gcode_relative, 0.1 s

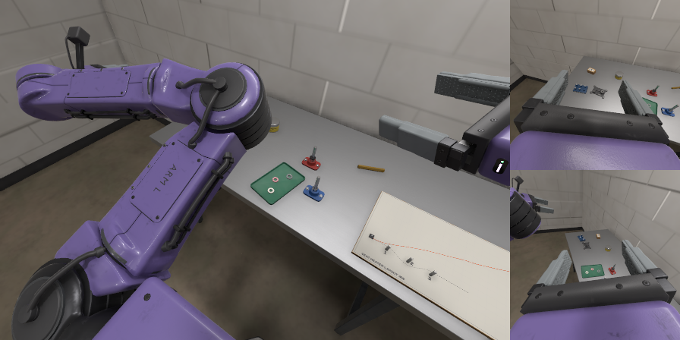R 449 -1 1338, 48 85 -22, 86 -41 30, 94. L 431 565 1240, 94 19 -29, 14 -98 -16, 94. Camera 117 42 1497, 57 36 -74, 53 -85 0

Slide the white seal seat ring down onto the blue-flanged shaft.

T2 G91 G1 X2.0 Y-3.9 Z2.1 A0.4 B0.4 C-1.3 S94.0
